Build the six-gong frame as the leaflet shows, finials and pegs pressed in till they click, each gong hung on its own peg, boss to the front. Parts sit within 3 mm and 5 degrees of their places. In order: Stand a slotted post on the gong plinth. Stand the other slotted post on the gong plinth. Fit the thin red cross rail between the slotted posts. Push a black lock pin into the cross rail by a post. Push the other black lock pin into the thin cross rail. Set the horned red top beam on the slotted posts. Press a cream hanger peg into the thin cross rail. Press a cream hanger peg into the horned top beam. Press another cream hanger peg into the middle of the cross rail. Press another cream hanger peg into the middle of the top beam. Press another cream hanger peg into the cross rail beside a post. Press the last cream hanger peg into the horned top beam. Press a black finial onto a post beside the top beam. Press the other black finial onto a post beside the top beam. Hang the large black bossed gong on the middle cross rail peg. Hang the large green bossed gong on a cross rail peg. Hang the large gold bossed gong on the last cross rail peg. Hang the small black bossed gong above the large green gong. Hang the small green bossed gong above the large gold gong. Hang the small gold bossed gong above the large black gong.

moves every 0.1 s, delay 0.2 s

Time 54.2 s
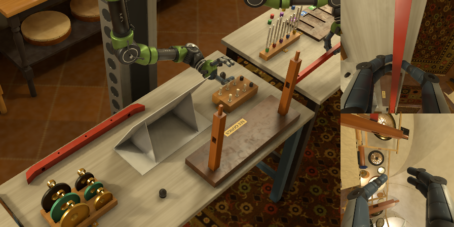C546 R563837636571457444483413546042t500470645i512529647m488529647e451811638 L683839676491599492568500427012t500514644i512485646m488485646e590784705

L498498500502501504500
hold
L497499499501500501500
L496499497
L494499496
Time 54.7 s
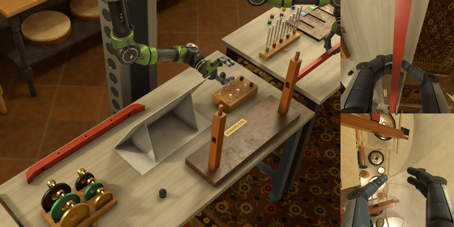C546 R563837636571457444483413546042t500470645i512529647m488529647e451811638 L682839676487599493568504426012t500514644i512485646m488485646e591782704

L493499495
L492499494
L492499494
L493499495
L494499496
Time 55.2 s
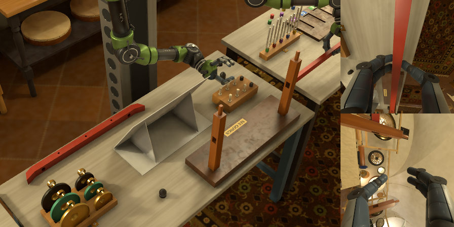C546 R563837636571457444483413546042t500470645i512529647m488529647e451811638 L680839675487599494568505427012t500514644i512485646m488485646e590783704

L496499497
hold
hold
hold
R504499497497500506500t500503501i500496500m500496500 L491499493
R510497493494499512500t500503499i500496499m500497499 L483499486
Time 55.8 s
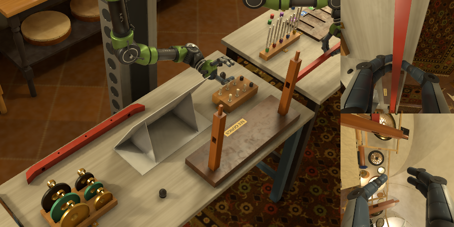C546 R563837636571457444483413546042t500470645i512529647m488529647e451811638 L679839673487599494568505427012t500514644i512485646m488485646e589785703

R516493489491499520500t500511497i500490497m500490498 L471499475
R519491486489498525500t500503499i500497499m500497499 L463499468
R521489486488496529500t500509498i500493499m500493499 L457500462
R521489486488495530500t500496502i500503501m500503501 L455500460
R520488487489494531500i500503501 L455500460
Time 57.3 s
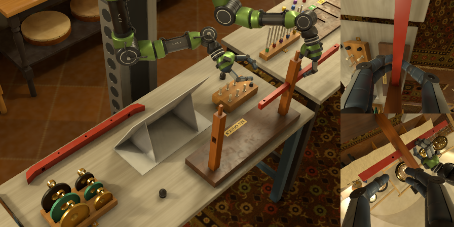C546 R584827624593527474537451579034t500474645i512525646m488525646e454810637 L640839637487599494568505427012t500515644i512486646m488486646e561801693

R520487487492477528500
R520487487492475528500
R521487486492473528500
R521488485492471527500
R523488485491468527500
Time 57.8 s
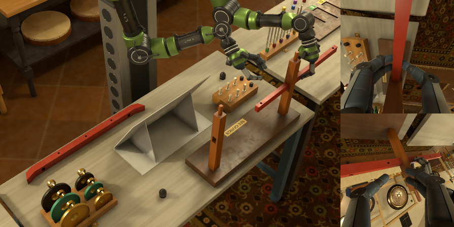C546 R592823620580559494527473592034t500474645i512525646m488525646e468808636 L637839634487599494568505427012t500515644i512486646m488486646e559802693

R523490485490466525500
R524491485490464524500
R523493486489463522500
R523495487488462520500
R522501489487462518500
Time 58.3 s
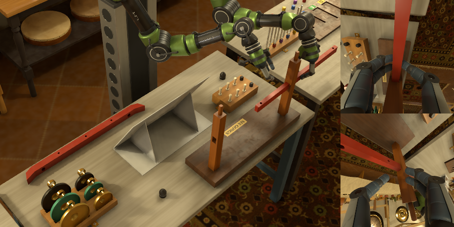C546 R601820615552584514492489599034t500474645i512525646m488525646e489800632 L637839634487599494568505427012t500515644i512486646m488486646e559802693

R521506490487463515500
R517515494487466513500
R514521497488470510500
R509523500491479506500
R505520501495488503500
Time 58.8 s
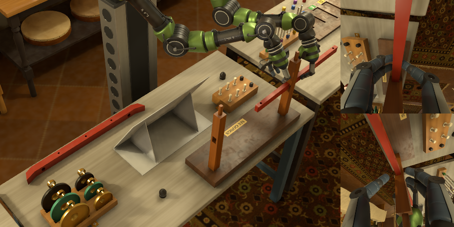C546 R609820611524596518450496587034t500474645i512525646m488525646e505790627 L637839634487599494568505427012t500515644i512486646m488486646e559802693

R501514501
R500509501499498500500
hold
hold
hold
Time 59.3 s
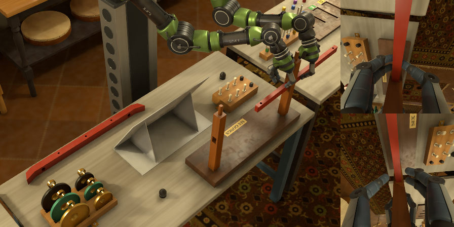C546 R612828610512598513432499573034t500474645i512525646m488525646e508787627 L637839634487599494568505427012t500515644i512486646m488486646e559802693

R498500500
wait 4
R499505501
R500510501
R501517502
R501522503501500499500
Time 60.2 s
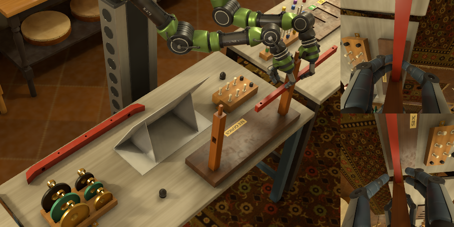C546 R612828610513598512431500573034t500474645i512525646m488525646e508787627 L637839634487599494568505427012t500515644i512486646m488486646e559802693

R502526504
R501526504
R501519503
R500511501500500499500
hold
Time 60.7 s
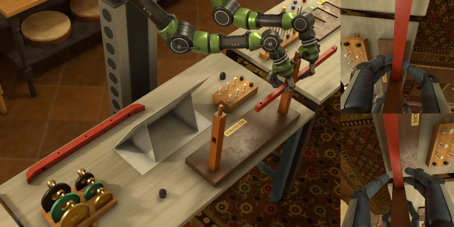C546 R613837612513598513431499573034t500474645i512525646m488525646e508787628 L637839634487599494568505427012t500515644i512486646m488486646e559802693

Rt500504500i500496500m500496500
Rt500512500i500489500m500489500
Ri500489500m500489500
Rt500502500i500499500m500499500
Rt500510496i500492497m500492497
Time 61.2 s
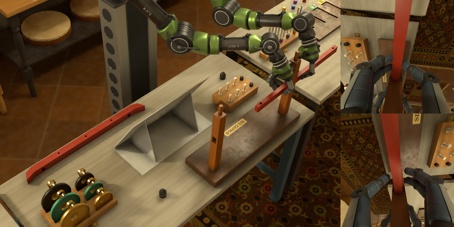C546 R614839612514598513431500573031t500475645i512524646m488524646e508788628 L637839634487599494568505427012t500515644i512486646m488486646e559802693

Rt500519491i500486494m500486494
Rt500526487i500479492m500479492 Lt500485494i500515494m500516493
Rt500523488 Lt500495498i500505498m500506498
Lt500501500i500499500m500499500
Lt500502500i500498500m500498500
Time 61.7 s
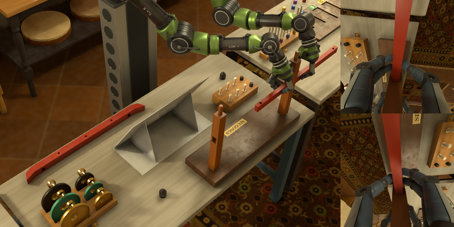C546 R614840612514598513431500573012t500486644i512515645m488515645e508788628 L637839634487599494568505427012t500515644i512486646m488486646e559802693

Rt500522489 Lt500503500i500497500m500497500
Rm500481492 Lt500503500i500496500m500496500
Lt500512500i500488500m500488500
Lt500511501
hold
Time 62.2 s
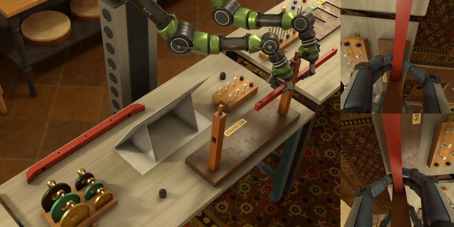C546 R614839612514598513431500573012t500486644i512515646m488515646e508787628 L637838634487599494568504427019t500519644i512482646m488482646e559802693

hold
hold
L499495501t500501500
R497500499 L500489501
R490500493 L501481501
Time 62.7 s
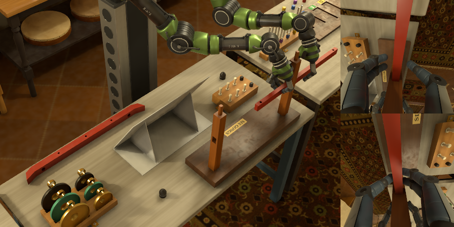C546 R614839612513598513431500573012t500486644i512515646m488515646e508787628 L637839634487599494568505427041t500529645i512472646m488472647e559802693

R482500485 L502476502500501500500
R471500474 L503476505497504498500
R461499465499500500500 L503477509495507496500
R454498458 L500478508494508493500
R452499458 L496478506494508492500
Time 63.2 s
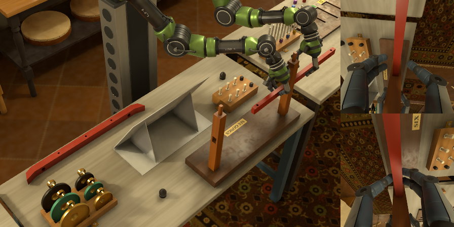C546 R609840607514598513431500573012t500486644i512515646m488515646e504790627 L639831635487599493566503425042t500530645i512472646m488471647e561801692

R452500457 L495483502495506494500
R452500457
R451499455499500501500
R452499457
R459500463
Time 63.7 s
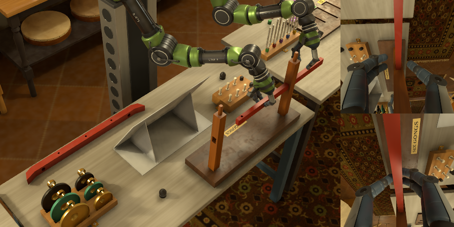C546 R591839590514598513431500573012t500486644i512515646m488515646e491799622 L638824637494599487559493420042t500530645i512472646m488471647e559802695

R467500471
R476499479
R483498485
L496499499
hold
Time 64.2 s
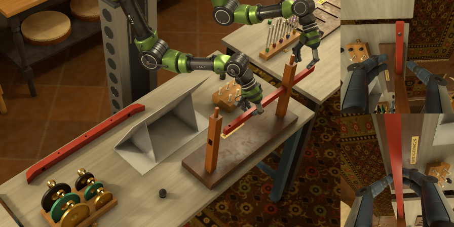C546 R579840579513598513431500573011t500486644i512514646m488515646e481803620 L639825637494599487559493420042t500530645i512472646m488471647e559802695

hold
hold
hold
hold
hold
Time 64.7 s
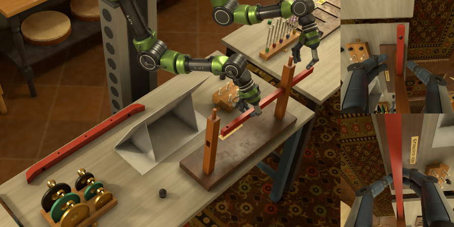C546 R577840578513598513431500573011t500486644i512514646m488515646e480803619 L638824637494599487559493420042t500530645i512472646m488471647e559802695

hold
L489497500500505495500t500509500i500491500m500491500
L480493500499512490500t500514500i500485500m500486500
L469490503498520484500
L463487506498527479500i500492500
L463486509497531476500m500496500
L466486509497533475500
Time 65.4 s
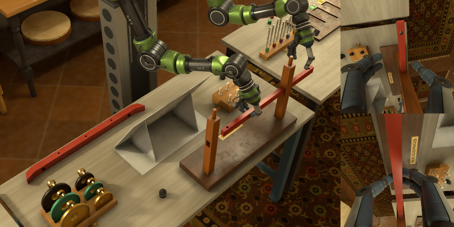C546 R577840578513598513431500573011t500486644i512514646m488515646e480803619 L633822637503599486547486413066t500542645i512459646m488460647e554805697

L471486508497533474500
L474487505497533474500
L477487502498533473500
L478487498498533472500
L478486493498532472500
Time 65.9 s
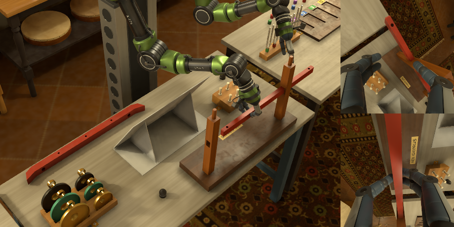C546 R577840578513598513431500573011t500486644i512514646m488515646e480803619 L622817640529593475498475403069t500544645i512458646m488457647e539809706

L477485488498532471500
L478483480499531471500
L480482474499531472500
L487486469500529474500
L494492468500526477500
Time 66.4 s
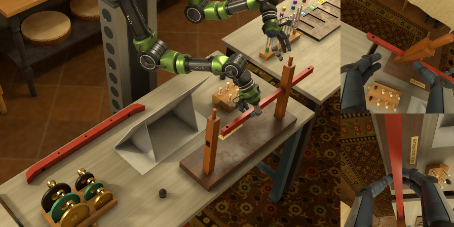C546 R577840578513598513431500573011t500486644i512514646m488515646e480803619 L615811635547577457450484415069t500544645i512458646m488457647e529811711

L503501471500518484500
L507508477499510491500
L510513481
L511516484
L511517485
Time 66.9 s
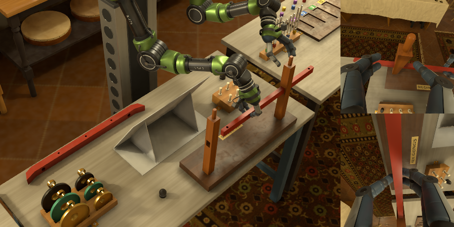C546 R577840578513598513431500573011t500486644i512514646m488515646e481803619 L615809624551565444426499432069t500544645i512458646m488457647e531810709

L511517486t500496500i500504500m500504500
L507512489t500488500i500512500m500512500
Lt500488500i500512500
Lt500492500i500512500m500512500
Lt500503500i500512500m500512500
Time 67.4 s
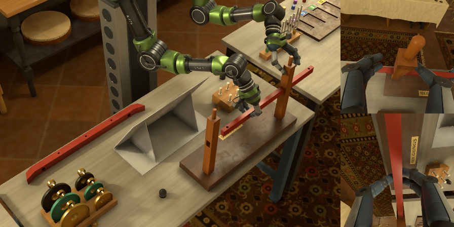C546 R577840578513598513431500573011t500486644i512514646m488515646e480803619 L619815618551564443426499433058t500539646i512464647m488463647e535810706

Lt500498500i500501500m500501500
Lt500490498i500503499m500503499
Lt500481496i500506497m500507497
Lt500475493i500513496m500513496
R496499497 Lt500478494i500511497
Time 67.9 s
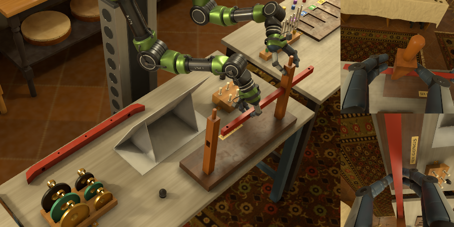C546 R577839578513598513431500573011t500486644i512514646m488515646e481803619 L619815618551564443426499433046t500536645i512473646m488473646e535810706

Lt500483495i500514497m500514497
hold
Li500515496m500515496
Lt500484495
hold
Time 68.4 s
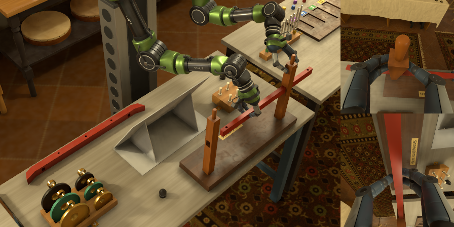C546 R577839577513598512432500573011t500486644i512514646m488515646e480803619 L619815618551564443426500433029t500524643i512478645m488478646e535810706

hold
hold
hold
L499501501
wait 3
R495500496
R491500492
R487500488
R485500487
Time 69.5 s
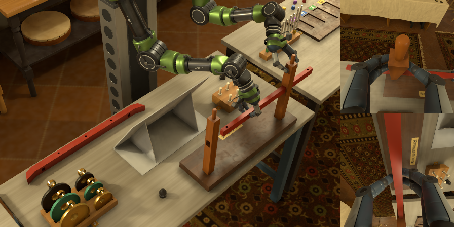C546 R577839577513598512431500573011t500486644i512514646m488515646e481803619 L620815618551564443426499433029t500524643i512478645m488478645e535810706

R485500487501499500500
R485500487
R488500489
R491500492
R493500494
